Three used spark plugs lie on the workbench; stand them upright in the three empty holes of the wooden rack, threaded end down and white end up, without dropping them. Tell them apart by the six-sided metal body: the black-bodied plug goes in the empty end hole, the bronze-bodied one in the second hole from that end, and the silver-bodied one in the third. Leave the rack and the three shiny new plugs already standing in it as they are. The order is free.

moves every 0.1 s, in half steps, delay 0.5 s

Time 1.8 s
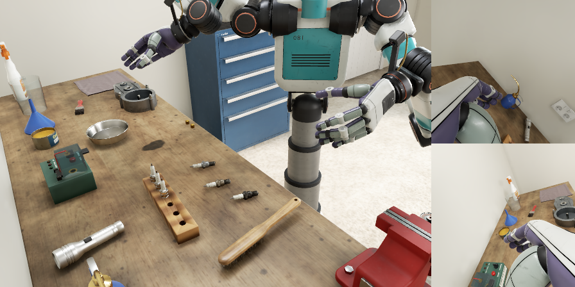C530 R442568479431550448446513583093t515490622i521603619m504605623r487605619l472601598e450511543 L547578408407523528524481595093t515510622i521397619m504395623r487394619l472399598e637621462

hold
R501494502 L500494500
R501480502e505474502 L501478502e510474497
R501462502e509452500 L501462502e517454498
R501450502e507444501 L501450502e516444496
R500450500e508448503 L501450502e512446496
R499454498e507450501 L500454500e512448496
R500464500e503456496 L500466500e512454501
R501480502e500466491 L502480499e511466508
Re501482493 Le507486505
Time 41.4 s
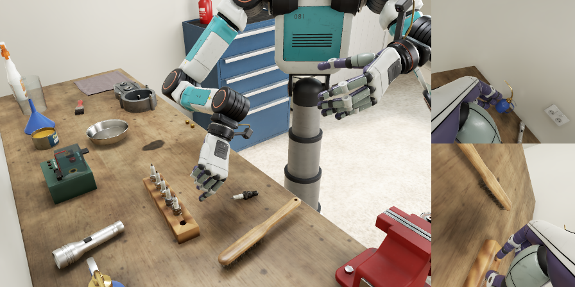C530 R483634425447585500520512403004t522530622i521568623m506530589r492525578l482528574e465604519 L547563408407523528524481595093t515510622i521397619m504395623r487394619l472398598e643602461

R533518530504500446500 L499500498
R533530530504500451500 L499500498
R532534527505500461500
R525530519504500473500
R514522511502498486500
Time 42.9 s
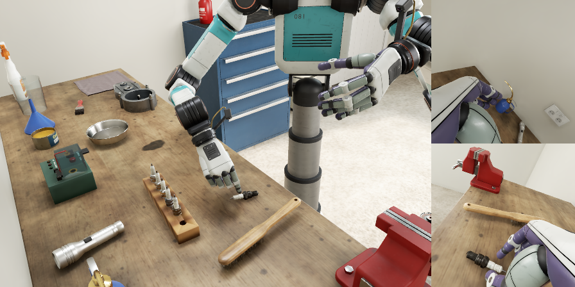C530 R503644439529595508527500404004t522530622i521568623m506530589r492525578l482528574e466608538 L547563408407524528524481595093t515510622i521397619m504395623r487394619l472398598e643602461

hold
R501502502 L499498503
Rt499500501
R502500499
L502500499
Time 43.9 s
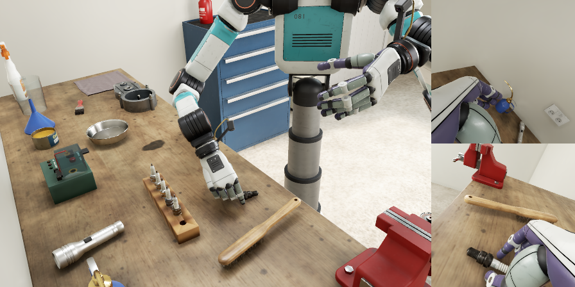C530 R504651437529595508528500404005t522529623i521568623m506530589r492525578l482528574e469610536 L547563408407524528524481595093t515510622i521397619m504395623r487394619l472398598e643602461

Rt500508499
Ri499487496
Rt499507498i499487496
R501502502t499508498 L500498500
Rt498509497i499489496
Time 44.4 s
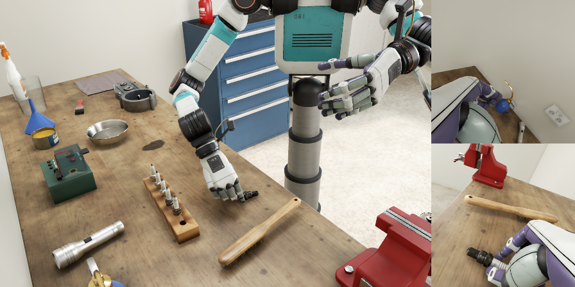C530 R504651437529595508528500404000t524538623i522561622m506530589r492525578l482528574e469610536 L547563408407524528524481595093t515510622i521397619m504395623r487394619l472398598e643602461

Ri500489497
Rt497510497i500490497
R501502502
L500500500
R498494501500498504500 L499500498
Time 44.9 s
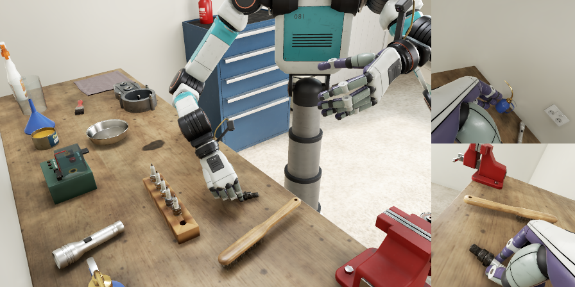C530 R504651436529595508528500404000t524537624i521557622m506530589r492525578l482528574e468610536 L547563408407524528524481595093t515510622i521397619m504395623r487394619l472399598e643602461

R497478499499498507500
R495458494498500514500t501511497
R491440487497500524500t504512496
R484438477495498534500t505512496 L501500502
R476448465495496543500i499493498
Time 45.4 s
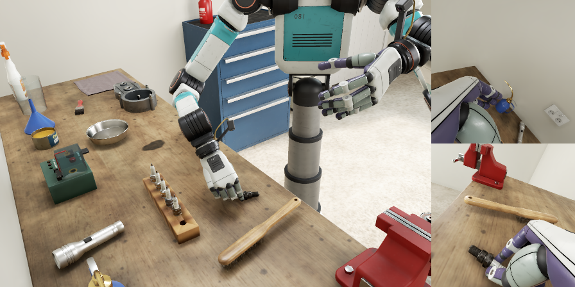C530 R504651437527596509529500404000t523536625i521557622m506530589r492525578l482528574e468610536 L547563408407524528524480595093t515510622i521397619m504395623r487394619l472398598e643602461

R468462460495496547500t501512496
R466470456494498550500t498512496i500494498
R466476456492498551500
R465478457492496551500
R464478456495496552500
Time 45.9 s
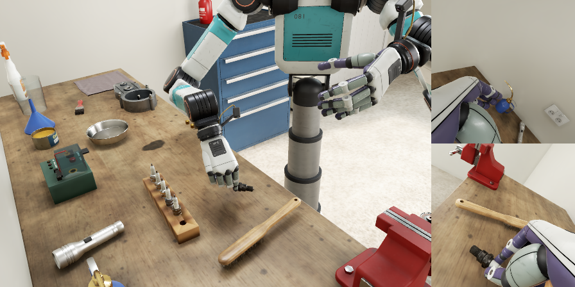C530 R499638432501600505529505404000t526535625i521555621m506530589r492525578l482528574e465606527 L547563408407524528524481595093t515510622i521397619m504395623r487394619l472398598e643602461

R464478456495498552500
R460482457492498551500
R455488460493496548500
R450498467494496541500
R449508479496498531500 L499498503
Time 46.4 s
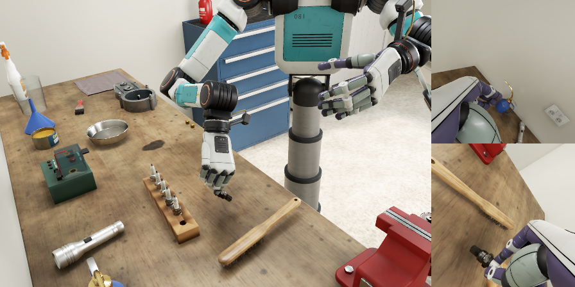C530 R487630419455589500527513405000t525535625i521556621m506530589r492525578l482528574e465602513 L547563408407524528524481595093t515510622i521397619m504395623r487394619l472398598e643602461

R456512489497500520500
R471512492497498513500
R485508497 L503498501
R494502501
hold
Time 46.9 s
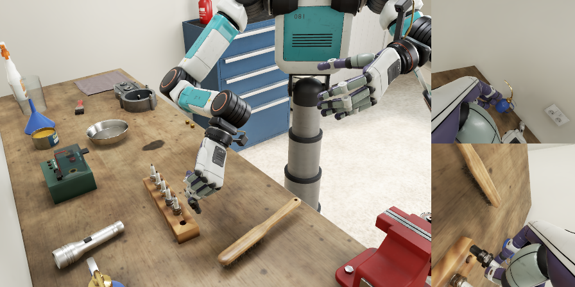C530 R473628410423564495522519404000t525535625i521556621m506530589r492525578l482528574e466599507 L546563408407524528524481595093t515510622i521397619m504395623r487394619l472399598e643602461

hold
R497504499505500497500
R492510497509500495500 L498500501
R492510497
R495508498
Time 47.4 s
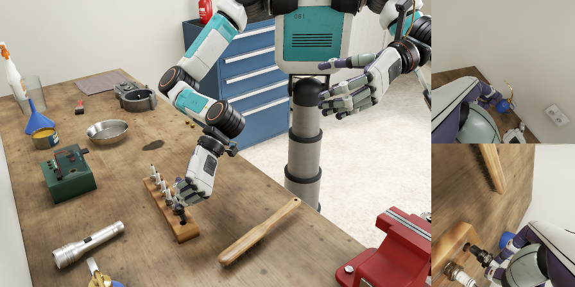C530 R469629408420559493522519404000t525535625i521556621m506530589r492525578l482528574e466599507 L547563408407524528524481595093t515510622i521397619m504395623r487394619l472398598e643602461

R496506500
R496506502 L501498502
R498506501499500503500
R502506504499500507500
R508506503499500512500
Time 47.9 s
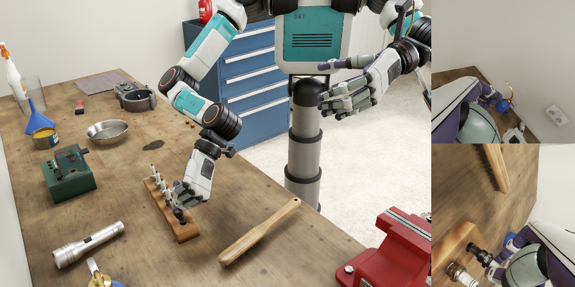C530 R467632408421561496523523405000t525535625i521556621m506530589r492525578l482528574e466598506 L547563408407524528524480595093t515510622i521397619m504395623r487394619l472399598e643602461

R510508502497500515500 L500500500
R510512502497502517500 L499500498
R512514505497500517500
R513512503497500515500
R510512502497500513500
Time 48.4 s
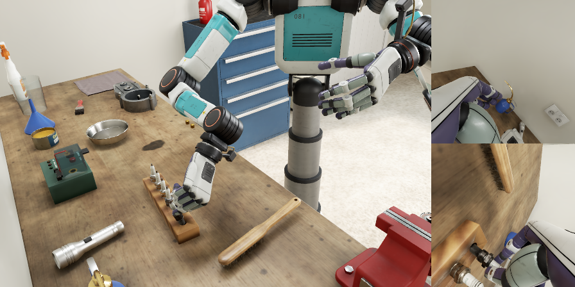C530 R468634408418557495522523405000t525535625i521556621m506530589r492525578l482528574e467599506 L547563408407524528524481595093t515510622i521397619m504395623r487394619l472398598e643602461

hold
R503500501
hold
hold
hold
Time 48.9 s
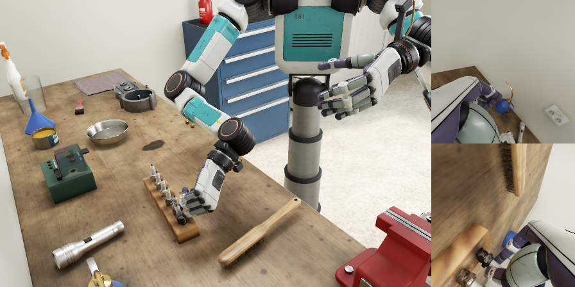C530 R470637408411544495518524404000t525535625i521556621m506530589r492525578l482528574e471602506 L547563408407524528524480595093t515510622i521397619m504395623r487394619l472399598e643602461

hold
hold
R498500501
hold
hold
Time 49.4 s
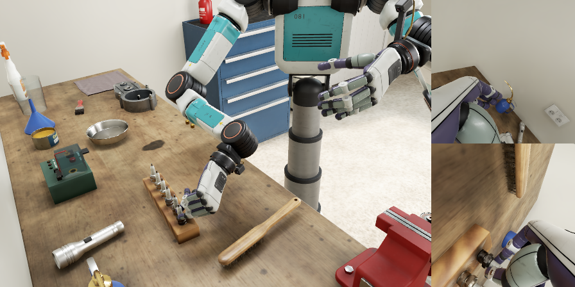C530 R470637408410544494517524404000t524535625i521556621m506530589r492525578l482528574e471603506 L547563408407523528524481595093t515510622i521397619m504395623r487394619l472399598e643602461

Rt500493500i500506501
Rt500486499i499506501
Rt500486499
Rt499491499i499506501
Rt498502499i500506501
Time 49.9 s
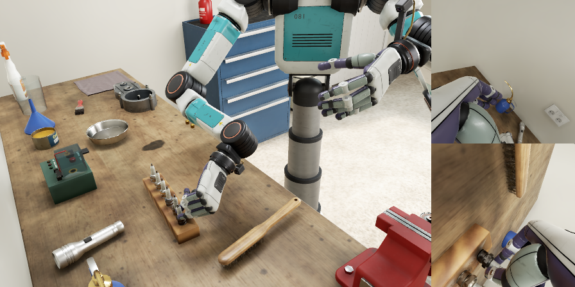C530 R470637408410544494518524404000t524535625i521556621m506530589r492525578l482528574e471603506 L547563408407523528524481595093t515510622i521397619m504395623r487394619l472399598e643602461

R501498502t498507499i501506500
Ri501506500 L500498500
Rt499505499i501506500
Ri500506500 L501500502
Ri500502500
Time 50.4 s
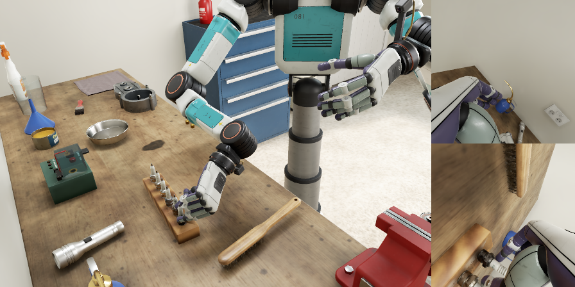C530 R470637409410544495517524404010t523522623i520565623m506530589r492525578l482528574e471603506 L547563408407524528524481595093t515510622i521397619m504395623r487394619l472398598e643602461

Ri500497500
L500498500
R501498502 L498498501
R513492503i500501500
R527486504
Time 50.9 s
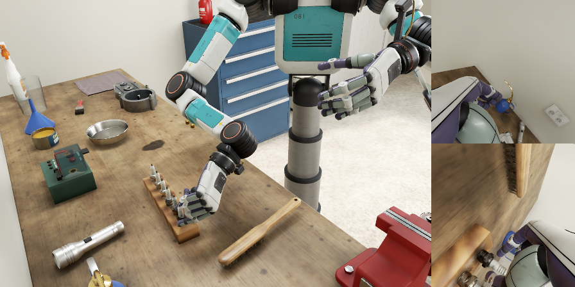C530 R470637408410544494518524404007t522529622i521573623m506530589r492525578l482528574e471603506 L547563408407524528524481595093t515510622i521397619m504395623r487394619l472399598e643602461

R540476509499500498500
R548468518499500494500i500499500
R536458544494500485500
R519452569491500473500e460492550
R506448582490500467500i500501500
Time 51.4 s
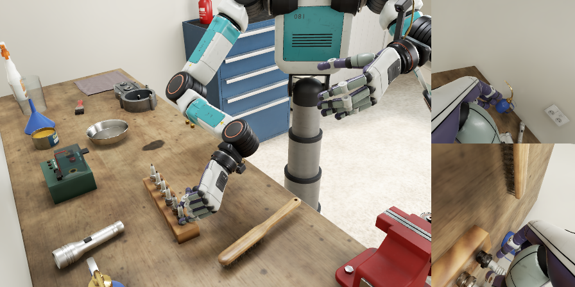C530 R472636408410544494518524404005t522530622i521570624m506530589r492525578l482528574e471603505 L547563408407524528524480595093t515510622i521397619m504395623r487394619l472398598e643602461

R503448586490500467500
R503452584491500469500
R503454580492502471500i500499500
R502464562492502475500 L500500500
R500476543495500482500
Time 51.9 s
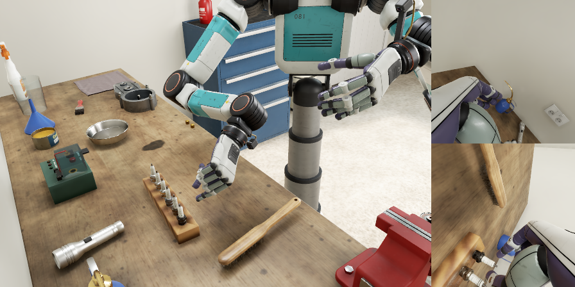C530 R481625422420559491522514403005t522530622i521569624m506530589r492525578l482528574e465602514 L546563408407523528524481595093t515510622i521397619m504395623r487394619l472399598e643602461

R498486523498500492500i500501500
R500494509i500502500 L500498500
hold
Ri500499500
hold
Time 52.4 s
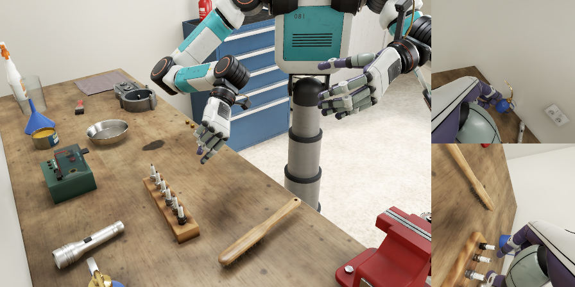C530 R483615440437576485524501403005t522530622i521569624m506530589r492525578l482528574e455596531 L547563408407524528524480595093t515510622i521397619m504395623r487394619l472399598e643602461

hold
Ri500501500
hold
hold
Ri500499500
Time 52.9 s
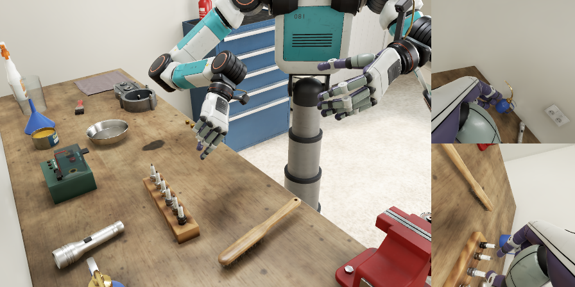C530 R483614441437576485524500403005t522530622i521570624m506530589r492525578l482528574e455596532 L546563408407524528524480595093t515510622i521397619m504395623r487394619l472398598e643602461

hold
Ri500499500
Ri500501500
Ri500502500
hold
Ri500499500
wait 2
Ri500501500
Ri500502500
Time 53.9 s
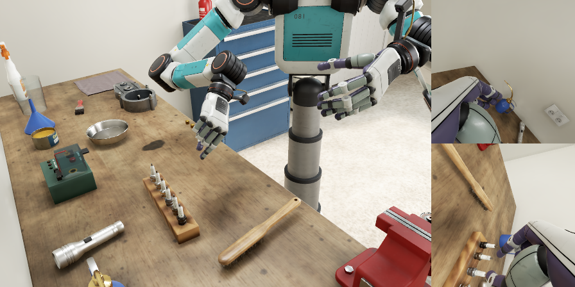C530 R483614441437576485524500403005t522530622i521571624m506530589r492525578l482528574e455596532 L547563408407524528524481595093t515510622i521397619m504395623r487394619l472399598e643602461

hold
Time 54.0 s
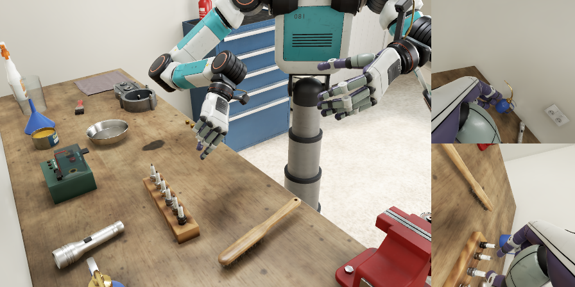C530 R483614441437576485524500403006t522530622i521571624m506530589r492525578l482528574e455596532 L547563408407524528524481595093t515510622i521397619m504395623r487394619l472398598e643602461

Ri500499500
hold
hold
Ri500501500
Ri500502500
hold
Ri500499500
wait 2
R503500501499500498500i500501500
Ri500502500
R502498499500500500500
R500498500i500499500
done
